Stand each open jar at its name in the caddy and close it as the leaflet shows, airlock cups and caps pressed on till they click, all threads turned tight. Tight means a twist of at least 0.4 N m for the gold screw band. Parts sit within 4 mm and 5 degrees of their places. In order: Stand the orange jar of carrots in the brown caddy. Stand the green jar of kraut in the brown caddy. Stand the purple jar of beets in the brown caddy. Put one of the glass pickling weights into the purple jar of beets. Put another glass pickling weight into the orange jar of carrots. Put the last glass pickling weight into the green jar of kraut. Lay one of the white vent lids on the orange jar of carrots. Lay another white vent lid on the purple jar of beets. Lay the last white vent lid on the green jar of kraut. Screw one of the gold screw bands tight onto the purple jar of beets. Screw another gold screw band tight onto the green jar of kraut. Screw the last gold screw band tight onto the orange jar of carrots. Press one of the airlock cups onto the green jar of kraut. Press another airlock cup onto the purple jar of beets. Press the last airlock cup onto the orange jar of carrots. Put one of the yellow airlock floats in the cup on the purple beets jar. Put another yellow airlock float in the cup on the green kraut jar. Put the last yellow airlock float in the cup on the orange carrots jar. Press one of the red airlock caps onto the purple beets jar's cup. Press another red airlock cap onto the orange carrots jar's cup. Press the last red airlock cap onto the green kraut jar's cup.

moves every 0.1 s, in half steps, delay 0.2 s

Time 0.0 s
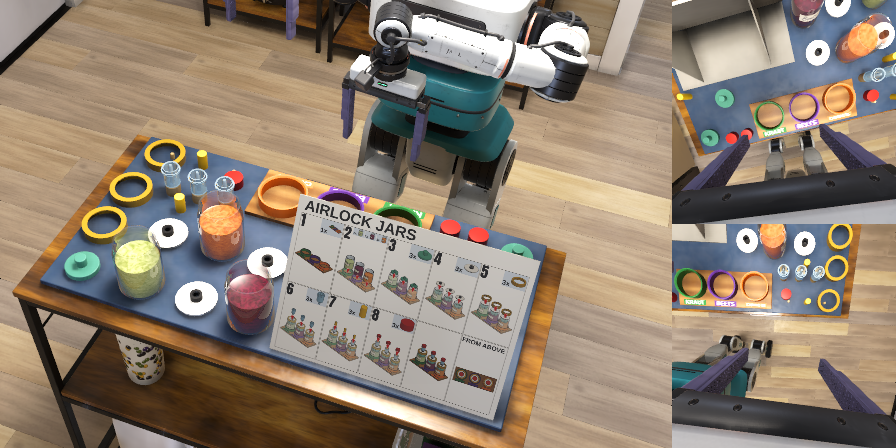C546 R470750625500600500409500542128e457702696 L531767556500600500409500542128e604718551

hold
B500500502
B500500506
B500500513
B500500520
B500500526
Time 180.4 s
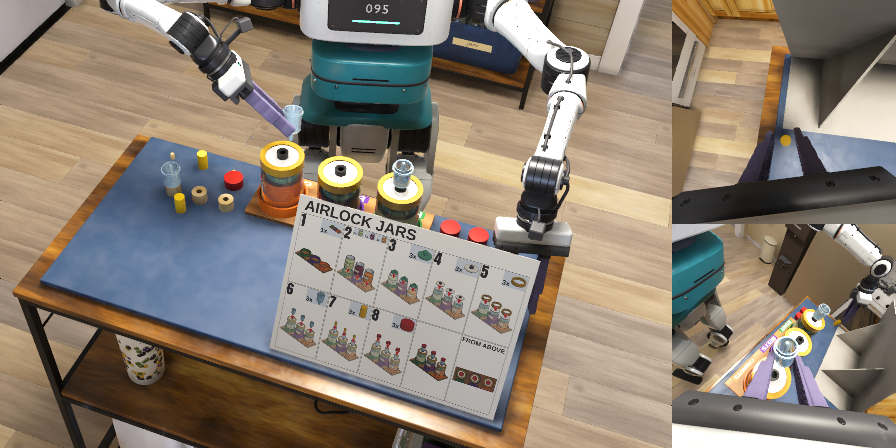C546 R493772570570571490508478403033e400737632 L596808491498594466400500508037e620744586

R574520465525526494500
R554522474514516496500
R531518483
R514512490
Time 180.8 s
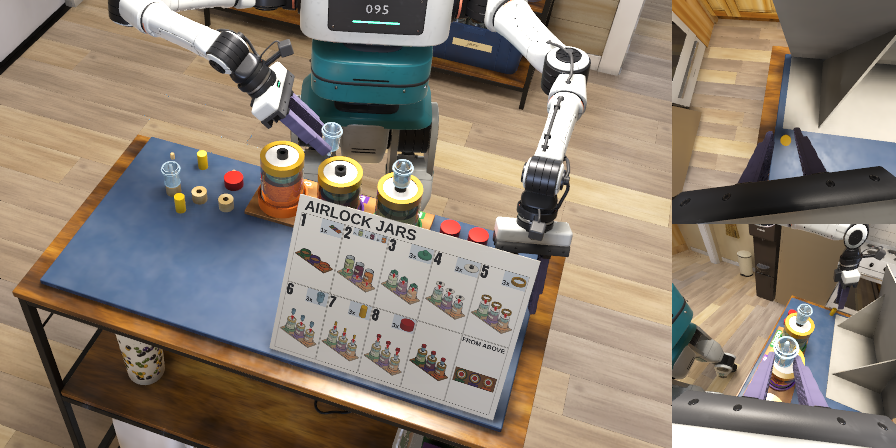C546 R510776562570571491488500401033e408735618 L596808491498594466400500508037e620744586

R504506495
hold
hold
R500500500
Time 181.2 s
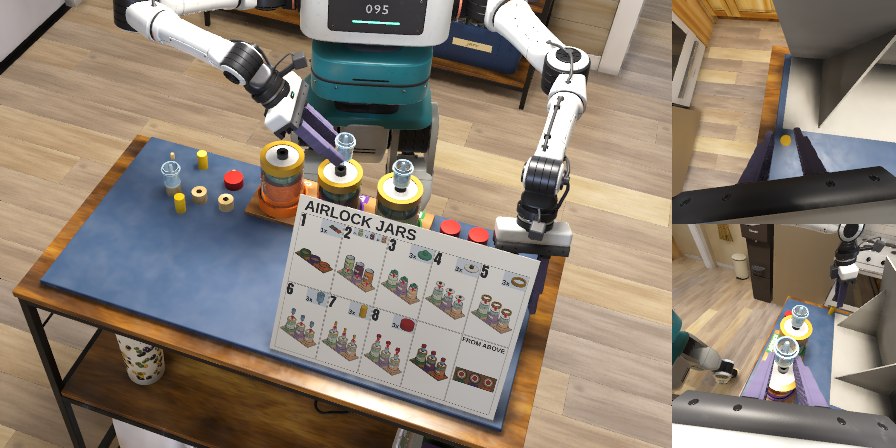C546 R513778561570571491486500401033e410735616 L596808491498594466400500508037e620744586

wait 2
R496502499
R494506498502500501500
R494510498
R498516499
R500518500
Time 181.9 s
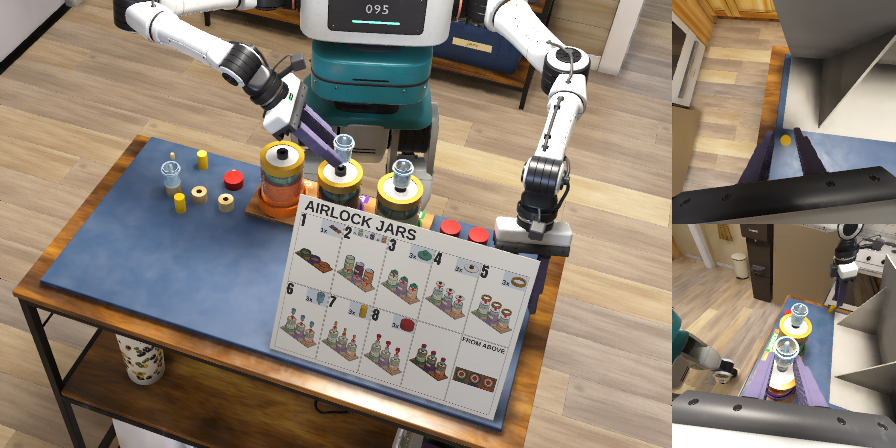C546 R512779560570571491486501401033e409735616 L596808491498594466400500508037e620744586

R500516500
R500516500
R497516501
R498512499
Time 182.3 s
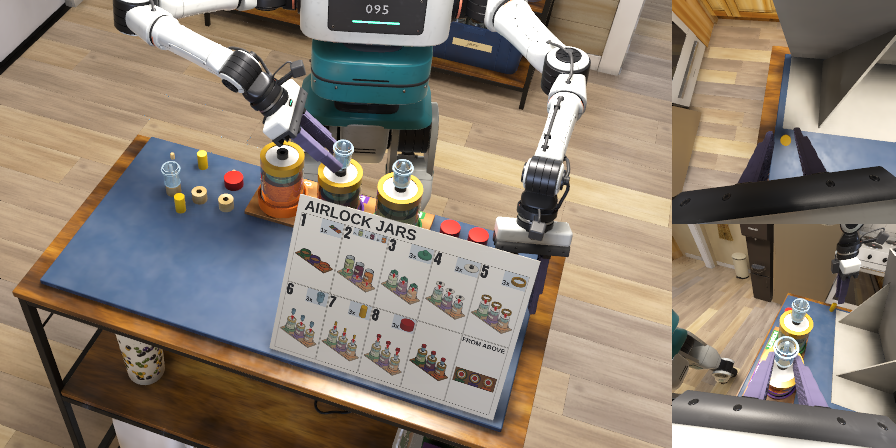C546 R513783560570571491486501401033e409737616 L596808491498594466400500508037e620744586

R498508499
hold
hold
R500508500
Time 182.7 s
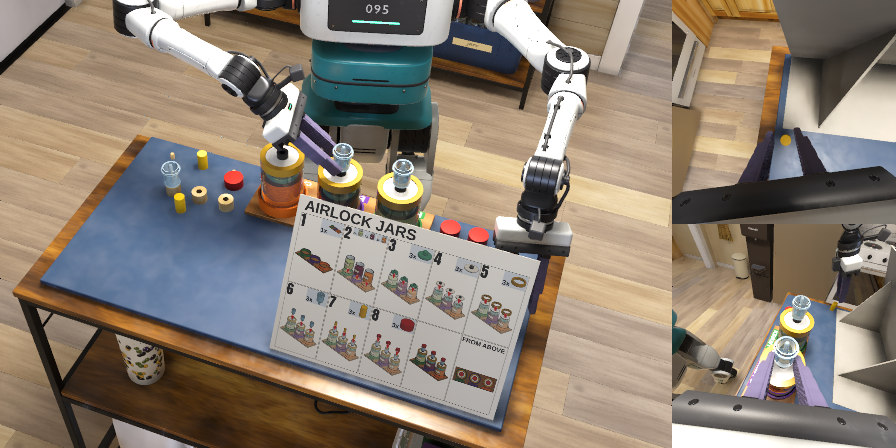C546 R513784560571570491486501401033e409738616 L596808491497594466400500508037e620744586

R500510500
R500514500
R500518500
R500518500
R500518500
hold
